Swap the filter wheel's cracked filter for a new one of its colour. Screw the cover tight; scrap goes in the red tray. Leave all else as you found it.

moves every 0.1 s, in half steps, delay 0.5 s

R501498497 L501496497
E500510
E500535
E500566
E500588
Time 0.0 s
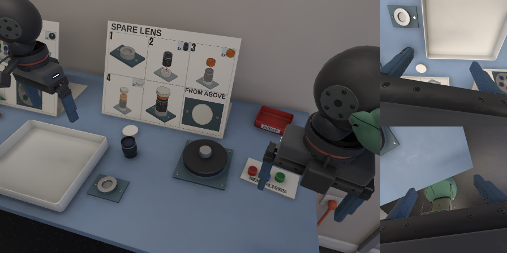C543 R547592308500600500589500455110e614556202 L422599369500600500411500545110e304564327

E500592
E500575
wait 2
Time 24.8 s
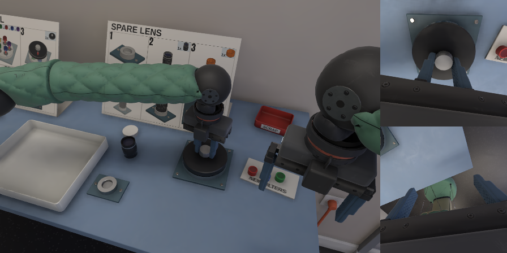C543 R547592307500600500589500455110e614555202 L513631367500600500592500461032e387583367

L496496500500390500500e509476491
L493496499500390500500
L493496499501390502500e511474490
L493496499501388502500
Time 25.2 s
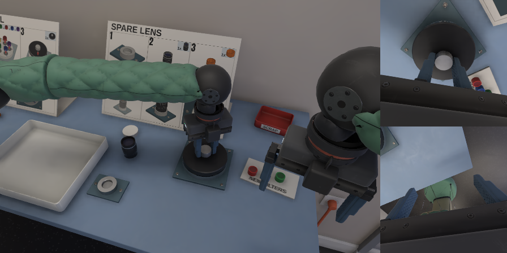C543 R547592307500600500589500455110e614555202 L513631367500600500591500542032e386578365

L495494498501388502500e514470487
L493494499500388500500
L494492496500392500500e516468486
L492492497498390501500e517464483
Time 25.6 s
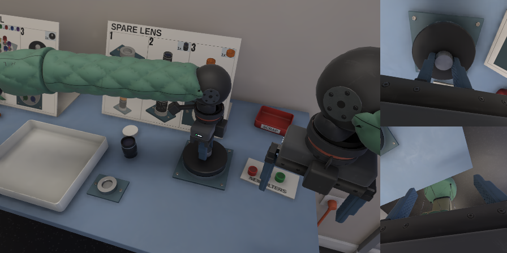C543 R547592307500600500589500455110e614556202 L513631367500600500530500595032e386572363

L494490496498386501500e518464483
L494490496498388501500e518468483
L494488496498392501500e520466482
L494488496498388501500e521464479
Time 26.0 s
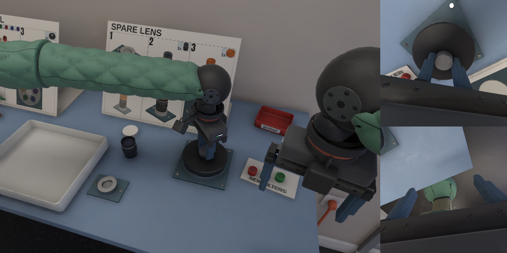C543 R547592307500600500589500455110e613556202 L513631367500600500449500586032e387565360

L496486495500386500500e522462476
L496484495500382500500e525460473
L496482495500386500500e527458472
L497488497500406500500e525468477
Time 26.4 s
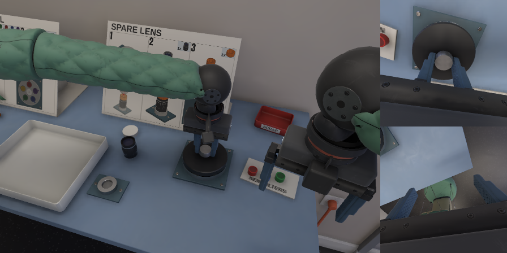C543 R547592307500600500589500455110e614555202 L513631367500600500402500518032e388555355

L497492497498434501500e524480485
L497494499498466501500
hold
L497496497500498500500
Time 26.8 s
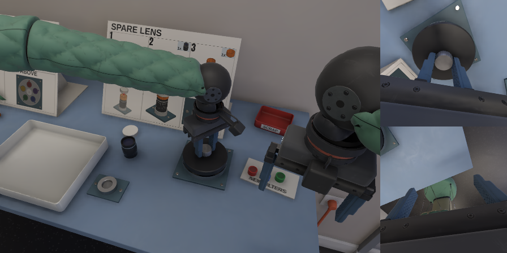C543 R547592307500600500589500455110e614556202 L513630367500600500423500436032e390545349

hold
hold
L497484497
L497468497
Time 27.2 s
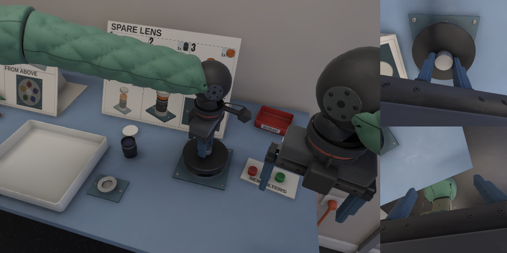C543 R547592307500600500589500455110e614556202 L513629367500600500455500411032e393538344

L494454496
L488450492
L472458482500502500500e483490492
R496498500500500500480 L455474470500504500500e467490491
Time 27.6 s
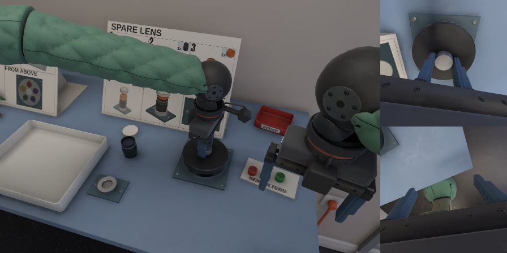C543 R547592307500600500589500455110e614556202 L513629367500600500456500410032e393538344

R491502509 L432486452500504500500e443492491
R485506520 L415494440500506500500e427494490
R472516539 L405496434500506500500e417496488
R463526559 L403496433498506501500e416500486
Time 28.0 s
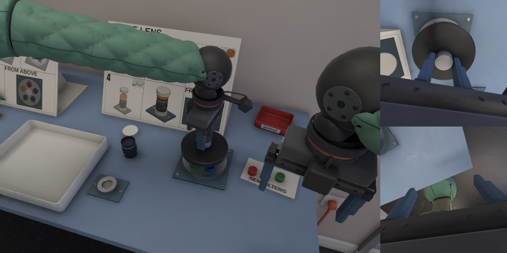C543 R547592307500600500589500455110e614556202 L511620366500600500455500410032e390536342

R456532576 L403496433498506501500e415502484
R451538584 L402498431498506501500e412506481
R447542591 L407498433498506501500e416510481
R445542591 L418496441e429514485
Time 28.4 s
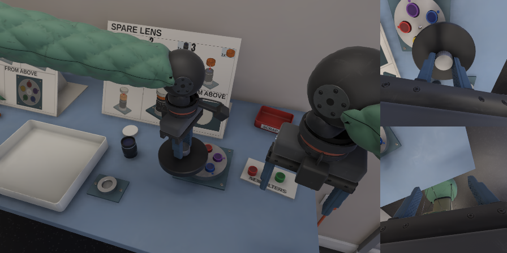C543 R545593311500600500589500455090e613555205 L496618355500600501452501412032e376532338

R446542589 L441496459500502500500e451512490
R448542588 L467498476500502500500
R449542590 L485496487
R450540587e447518595 L497496493
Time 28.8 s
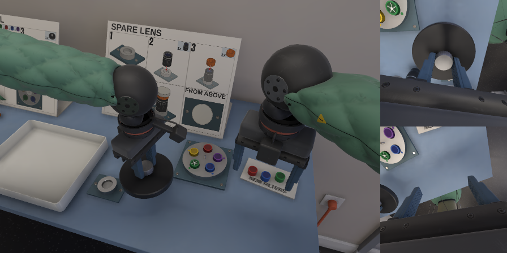C543 R536601328500600499589500455090e607553221 L475618340500600500448500415032e355531333

R457536577e448516584
R461528564
R474518543
R487508524
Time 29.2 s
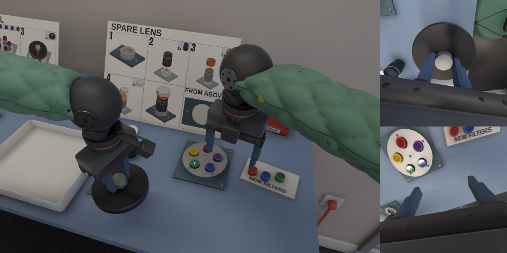C543 R524611348500600499589500455090e598554242 L464618332501600500446500416032e341533329

R495502509
hold
hold
hold
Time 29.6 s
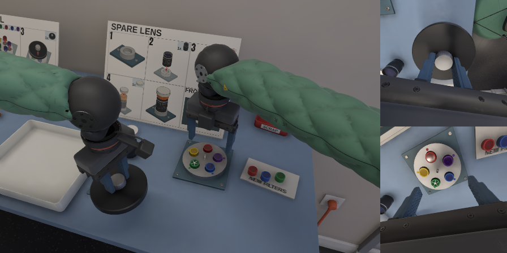C543 R514619364500600499589500455090e587557260 L463618332500600500446500416032e341533328

hold
hold
R500494496 L503498497
R502494495 L505496496
L503496497
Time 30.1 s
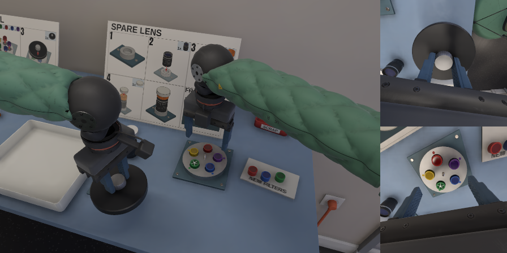C543 R513620367500600500589500455090e585558263 L464617332500600500446500416032e341533328

hold
hold
R498500496500516500460
R495502494500536500460
R491508491500562500460e484484503
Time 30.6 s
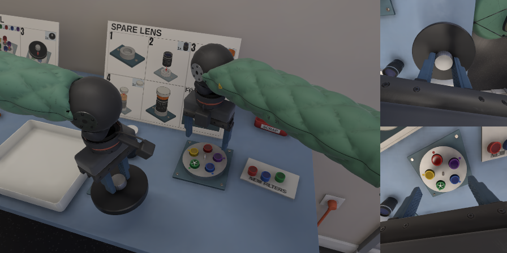C543 R513620367500600500589500455090e585558262 L464618332500600500446500416032e341533328

R490512489500586500460e478474501
R487512486502600499472e477470502
R487514486502602499500e475470503
R488514488500602500500e470470503
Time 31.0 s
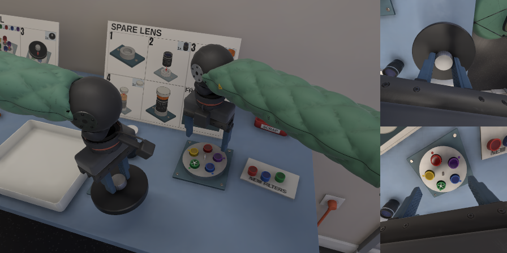C543 R513620366500600500585500447090e585557262 L464618332500600500446500416032e341533328

R488516488500604500500e467470504
R485516487500606500500e464466503
R488516488501600502500e464466503
R490518489501582502500
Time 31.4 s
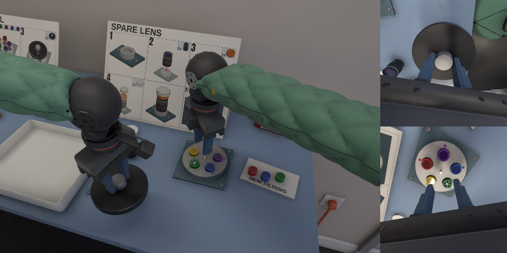C543 R510623364500600500534500406034e581550261 L464618332500600500446500416032e341533328

R493522490500562500500
R497524495502532499500
R499526498502512499500
R499522498500502500500
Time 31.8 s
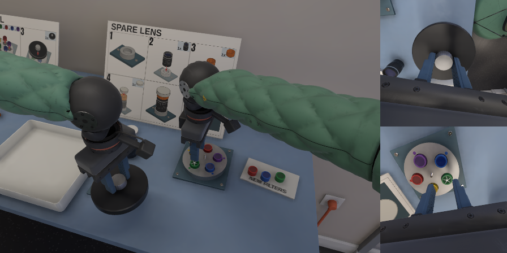C543 R507628362500600500457500410034e574541259 L464618332500600500446500416032e341533328

R500518496
R500510496
R501500497500498500466
hold
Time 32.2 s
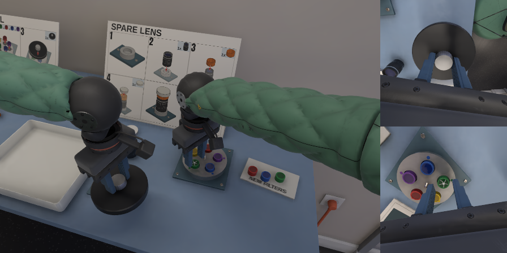C543 R506633361500600500426500433034e569536259 L464618332500600500446500416032e341533329

hold
hold
hold
hold
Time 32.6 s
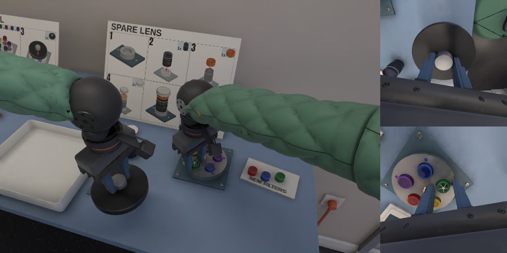C543 R506637361500600500426500433034e570538260 L464618332500600500446500416032e341533328

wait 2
R501484497
R501468497
R504444500500496500500e496492495
R515428508500490500500e497494495
R539438526500472500500e514520507
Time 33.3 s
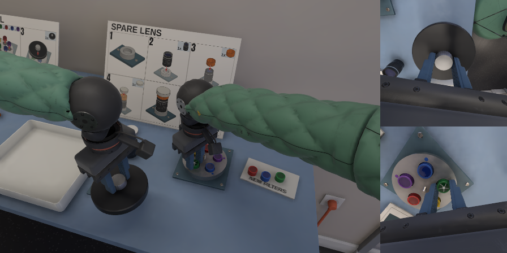C543 R506637361500600500426500433023e570538261 L464618332500600500446500416032e341533328

R563464546500452500500e528546522
R584486562500438500500e533564533
R595496571500428500500e530574541
R595498573500424500500e525576544
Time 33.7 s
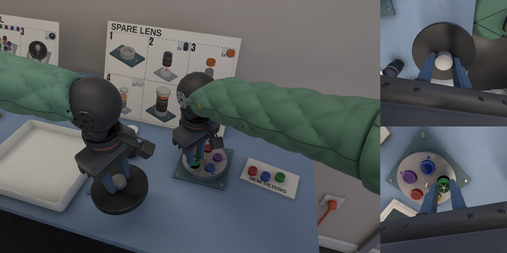C543 R506631362500600500427500432023e569536259 L464618332500600500446500416032e341533328

R595496571502426499500e517572545
R595496571502426499500e508572547
R597498572502424499500e498572552
R598498574502422499500e488570559
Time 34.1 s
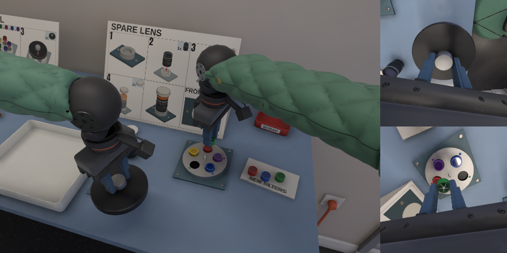C543 R519622371500600500453500412023e575542260 L464618332500600500446500416032e341533329

R595498573502426499500e478568561
R595498571502426499500e466568569
R590500566502430499500e454568572
R578504559502438499500
